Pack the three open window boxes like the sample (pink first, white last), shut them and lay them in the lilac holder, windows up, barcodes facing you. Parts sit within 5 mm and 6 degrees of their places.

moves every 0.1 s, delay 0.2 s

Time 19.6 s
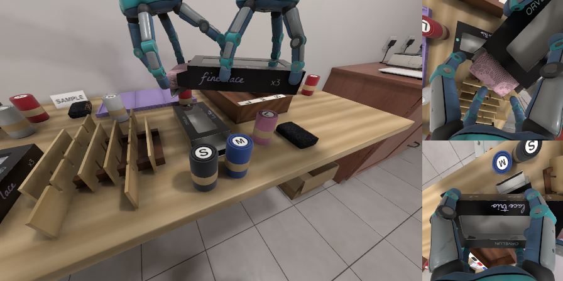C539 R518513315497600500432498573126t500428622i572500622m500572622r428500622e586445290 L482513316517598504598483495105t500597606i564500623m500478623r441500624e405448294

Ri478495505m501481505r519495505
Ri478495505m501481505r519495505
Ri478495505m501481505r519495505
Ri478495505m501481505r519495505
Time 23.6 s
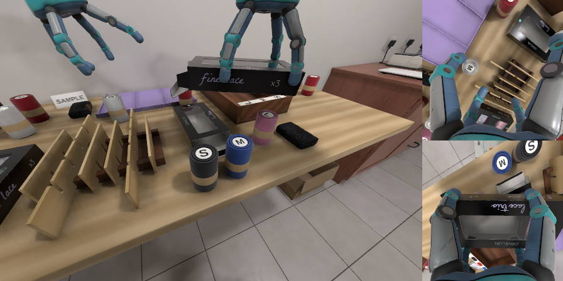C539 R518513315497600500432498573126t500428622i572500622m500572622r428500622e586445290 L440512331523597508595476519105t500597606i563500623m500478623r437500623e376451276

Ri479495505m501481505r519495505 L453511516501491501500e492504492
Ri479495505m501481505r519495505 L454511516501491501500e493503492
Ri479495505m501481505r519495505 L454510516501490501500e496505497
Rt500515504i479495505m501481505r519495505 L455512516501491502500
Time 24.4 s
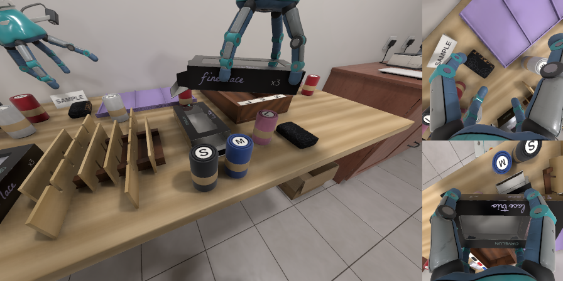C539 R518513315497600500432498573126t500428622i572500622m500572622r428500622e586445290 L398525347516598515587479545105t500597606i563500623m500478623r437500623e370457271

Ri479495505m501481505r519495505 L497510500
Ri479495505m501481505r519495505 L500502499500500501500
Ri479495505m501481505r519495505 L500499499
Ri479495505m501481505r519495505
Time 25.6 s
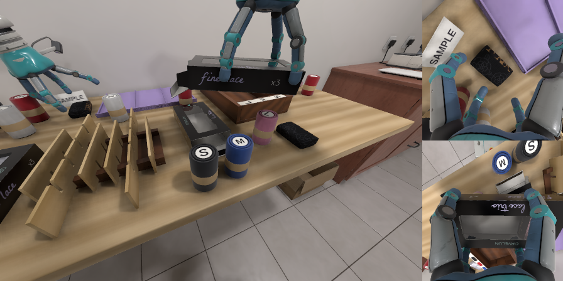C539 R518513315497600500432498573126t500428622i572500622m500572622r428500622e586445290 L392541347514598516584479550105t500597606i563500623m500478623r437500623e369464272

Ri479495505r519495505 L500511499
Ri479495505r519495505 L500506499
Ri479495505r519495505
Ri479495505r519495505
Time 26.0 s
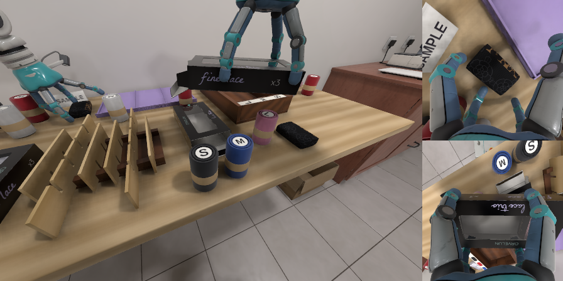C539 R518513315497600500432498573126t500428622i572500622m500572622r428500622e586445290 L392548347514598516584479549105t500597606i563500623m500478623r437500623e370468273

Ri479495505r519495505
Ri479495505r519495505 Li493500501r507500501
Ri479495505r519495505 Li491500501r513500502
Ri479495505r519495505 Li491500501r513500502
Ri479495505r519495505 Li493500500r513500501
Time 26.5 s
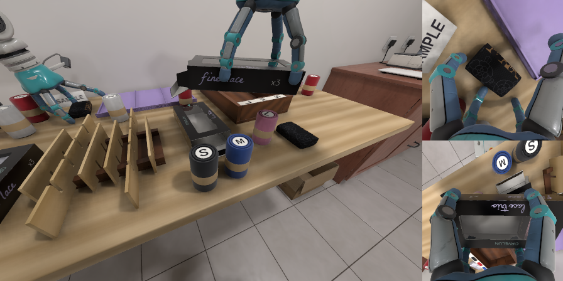C539 R518513315497600500432498573126t500428622i572500622m500572622r428500622e586445290 L392548347514598516584479549105t500597606i563500623m500478623r437500623e370468273

Ri479495505r519495505 Li495500499r513500500
Ri479495505r519495505 Li496500499r513500500
Ri479495505r519495505 Lr513500499
Ri479495505r519495505 Li498500500r513500498
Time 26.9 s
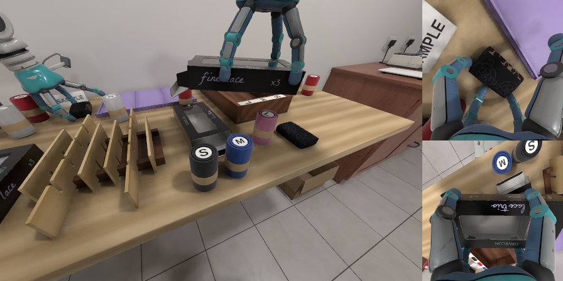C539 R518513315497600500432498573126t500428622i572500622m500572622r428500622e586445290 L392548347514598516584479549105t500597606i552500624m500478623r454500625e370468273

Ri479495505r519495505 Li495500500r513500498
Ri479495505r518495505 Li491500500r513500498
Ri479495505r518495505 Li487500500r513500498
Ri479495505r519495505
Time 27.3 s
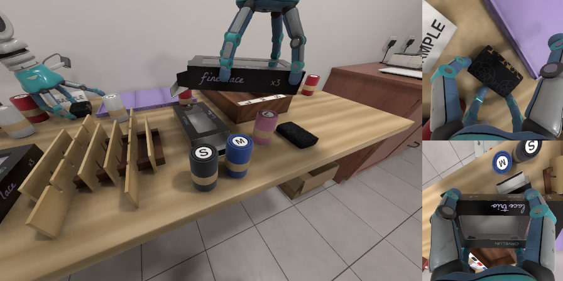C539 R518513315497600500432498573126t500428622i572500622m500572622r428500622e586445290 L392548347514598516584479549105t500597606i554500623m500478623r462500624e370468273

Ri479495505r519495505
Ri479495505r519495505 L500497499r512500497
Ri479495505r519495505 L500487499
Ri479495505r519495505 L500475499
Ri479495505r519495505 L502462499
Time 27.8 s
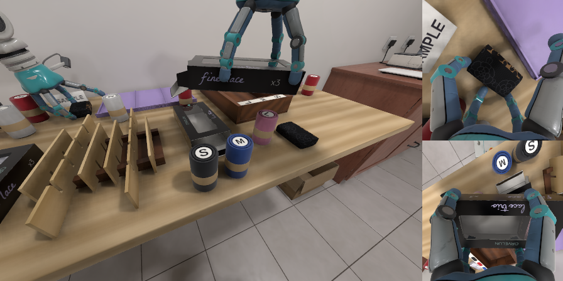C539 R518513315497600500432498573126t500428622i572500622m500572622r428500622e586445290 L392548347514598516584479549105t500597606i554500623m500478623r463500624e370468273

Ri479495505r519495505 L506455497500501500500
Rt500516504i479495505r519495505 L516455493500503500500e498476495
Ri479495505r519495505 L528462488500506500500
Ri479495505r519495505 L538472484500508501500
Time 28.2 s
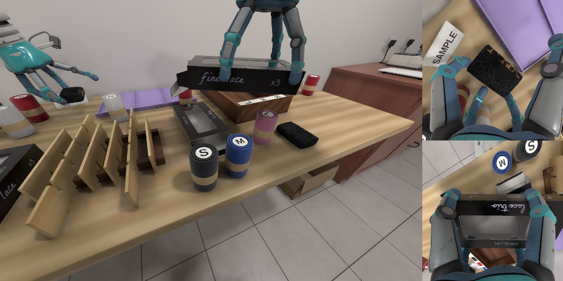C539 R518513315497600500432498573126t500428622i572500622m500572622r428500622e586445290 L393534347514598517585479549105t500597606i554500623m500478623r463500624e369461271

Rt500514504i479495505r519495505 L543481482500509501500
Ri479495505r519495505 L546485482500509500500
Ri479495505r519495505 L548487481500509500500
Rt500515504i479495505r519495505 L547487481500510501500
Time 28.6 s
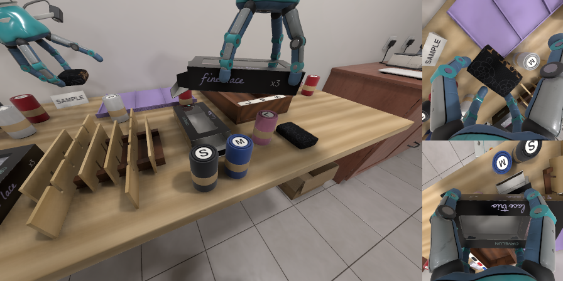C539 R518513315497600500432498573126t500428622i572500622m500572622r428500622e586445290 L406523342515598515589480541105t500597606i554500623m500478623r463500624e369454270

Ri479495505r519495505 L547487481500510501500
Ri479495505r519495505 L547487481500510500500e514492513
Ri479495505r519495505 L547486481500510500500
Ri479495505r519495505 L547486481500509501500
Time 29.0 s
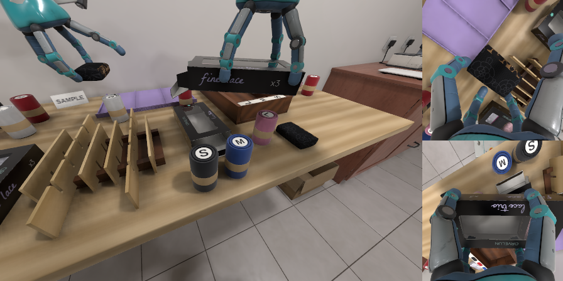C539 R518513315497600500432498573126t500428622i572500622m500572622r428500622e586445290 L429517333516598513595481526105t500597606i554500623m500478623r463500624e373452273

Ri479495505r519495505 L546487481500509501500
Ri479495505r519495505 L546487481500510500500
Ri479495505r519495505 L546487482500510500500
Ri479495505r519495505 L545487482500509500500e528491517
